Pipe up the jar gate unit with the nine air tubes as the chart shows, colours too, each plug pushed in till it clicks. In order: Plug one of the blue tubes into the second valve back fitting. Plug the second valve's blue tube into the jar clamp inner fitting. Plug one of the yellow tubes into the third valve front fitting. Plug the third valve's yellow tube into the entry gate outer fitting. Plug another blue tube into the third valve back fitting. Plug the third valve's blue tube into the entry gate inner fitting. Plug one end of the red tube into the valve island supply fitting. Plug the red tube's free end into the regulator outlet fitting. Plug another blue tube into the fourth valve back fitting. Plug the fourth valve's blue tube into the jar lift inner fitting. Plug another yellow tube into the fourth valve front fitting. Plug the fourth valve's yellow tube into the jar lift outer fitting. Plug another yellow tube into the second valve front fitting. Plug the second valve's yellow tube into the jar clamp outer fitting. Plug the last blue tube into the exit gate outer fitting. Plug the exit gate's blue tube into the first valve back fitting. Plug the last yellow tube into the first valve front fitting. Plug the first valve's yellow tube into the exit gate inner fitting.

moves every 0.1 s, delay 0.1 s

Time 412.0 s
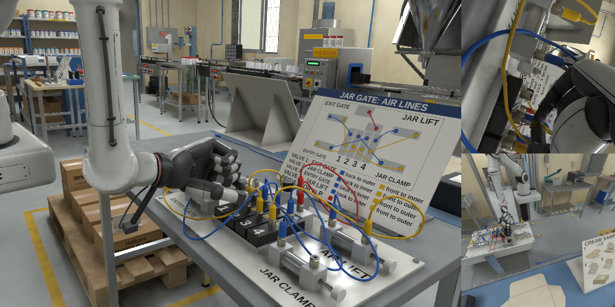C517 R510573430594533496506494600000t522552656i526578659m509564589r485562579l469560571e438446403

R499502500t504516492i503485491r500499500
Rt505518491i504483489
Rt505520490i504480488
Rt506523488i505478486
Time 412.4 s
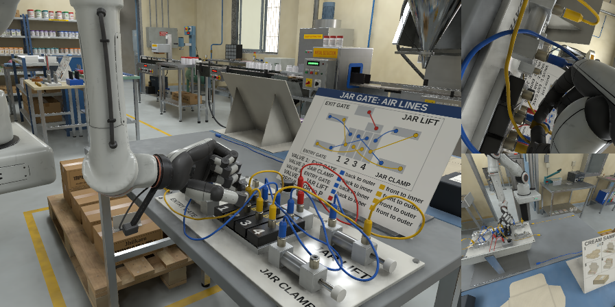C517 R510573430594533496506494600000t522552656i526578659m509564589r485561579l469560572e439446403

Rt506526485i506475483
R499502501t506527484
R499503501t506527485
R499504501
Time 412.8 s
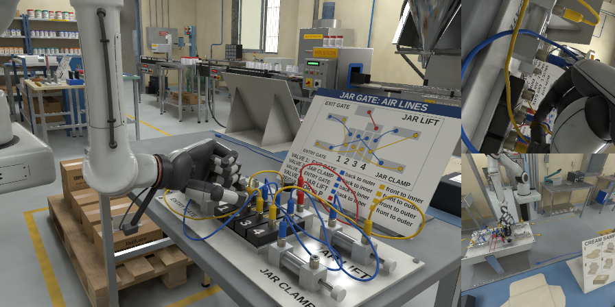C517 R510573430594533496506494600000t522552656i526578659m509564589r485561579l469560572e439447403

R499505501
hold
hold
hold
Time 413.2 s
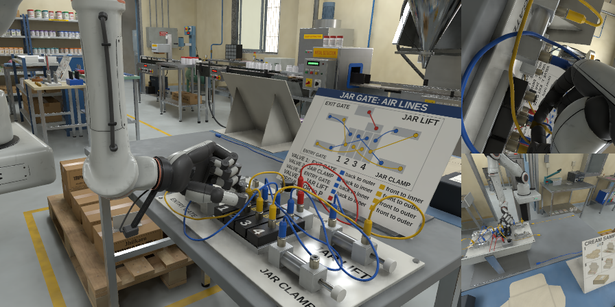C517 R510574430594533496506494600000t521552656i526578659m509564589r485561579l469560572e440448403

Rt506524486i505477484m500500501r500500501l501499502
Rt505512492i503489491m500501505r500500504
Rt503499498i500504496m499499512r500497510l502496507
Rt503494500i499509498m499501511r500497511l501497511
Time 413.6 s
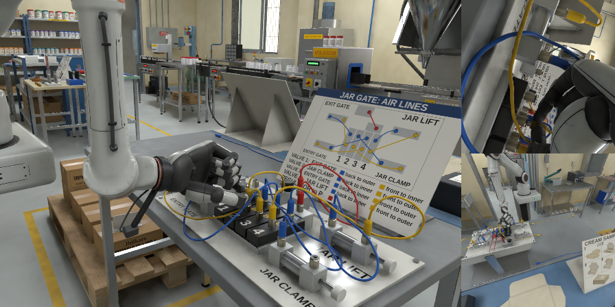C517 R510574430594533496506494600000t522552655i527579658m509564592r486561582l469559574e439448403

Rt503493500i498509499m500499506r500498508
Rt501493501i498508501m500500503r500498504l500500505
R499499501500500500500t501495500m500500502r500500502
Ri499503500m500500503r500500502
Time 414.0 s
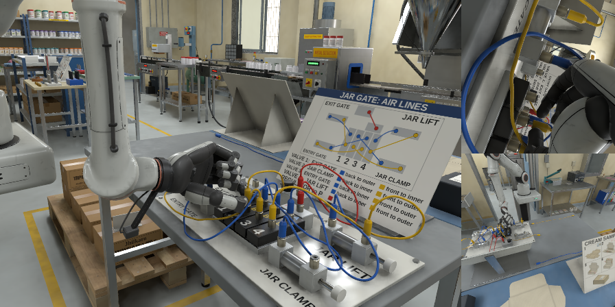C517 R510575430594533496506494600010t524545655i525589656m509563602r486557593l469556584e440448402

Rt501499500
Rt500502500m500498502
R499498500499500502500t500506499i501497499m500499500r500500499l501500499
R501495500499499506500t500510497i501493497m500499496r500500496l501501496
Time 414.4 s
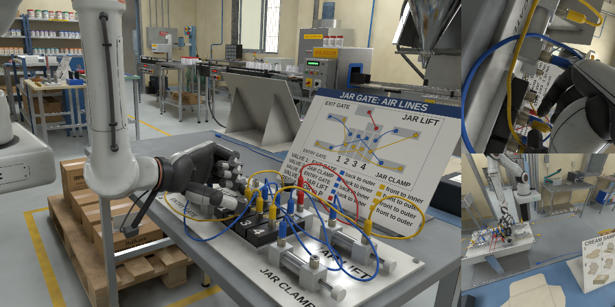C517 R510575430594534496506494600010t525545655i525590656m509562605r486557594l469556584e440448402

R502492500499499508500t501512496i502489496
R503491500498498509500t501510496i502491496m500500495r500500496l501501496
R503491501498498510500t500505498i501495499m500500496r500500496l501501497
R504490501498498510500t499502499i499499500m500500496r500501496l501501497
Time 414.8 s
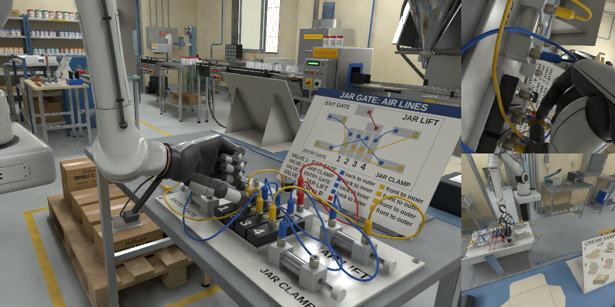C517 R511573430589545498504497600000t526553653i526583654m509562599r486557589l470557580e434441405

R503491501499498507500t499498501i499502502m500500496r500501496l500501497
Rt499497502i499503502m500500496r500501496l500500497
R500498500500500501500m500501501r500501500l500499500
Rt499494502i500502501m500497507r500497506l501496505
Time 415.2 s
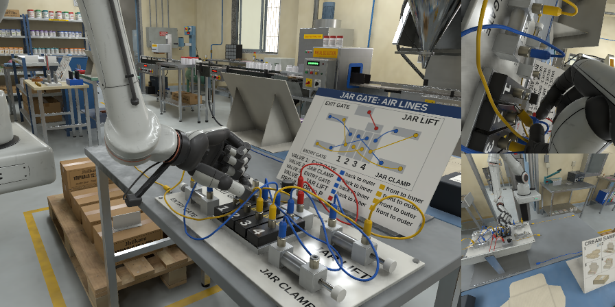C517 R511571431585552499502498600001t525552654i525585656m509562594r486558584l470558576e429435407

Rt499493501i500502500m500500509r500497506
Rt499493500m500500503r500498504l501498504
Rt499496500m500500503r500500503l500500502
Rm500500503r500501502l500501502
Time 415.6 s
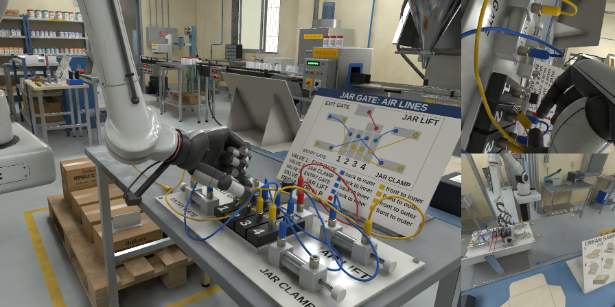C517 R511571431585552499503498600008t525545654i525587656m509561601r486555590l470554582e428435407

Rr500501502
Rr500501502l500501502
Rt500501500m499501501
R499499500500500501500t499498500i499502500
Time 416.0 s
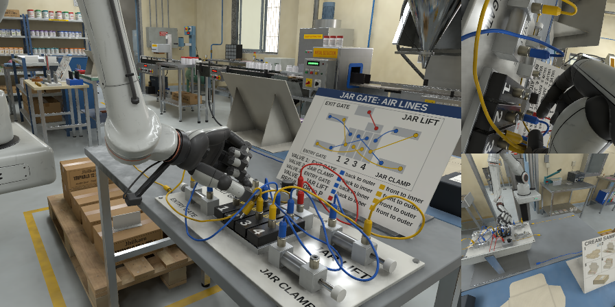C517 R511571431585552499503498600009t524544655i525588656m509561605r486556593l470555584e428435407

R500497501501501507500m500501501
R501494501501502513500
R500493501501503516500
R498493501502504517500t500500501
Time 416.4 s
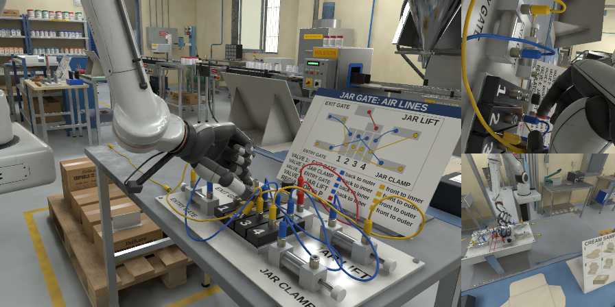C517 R511570431576565497506497600013t524542654i525590656m509562606r486557594l470555584e424430410

R498494501502503517500
R497495501502503518500t501501500
R497496501501503517500t501502499
R496498501501503517500
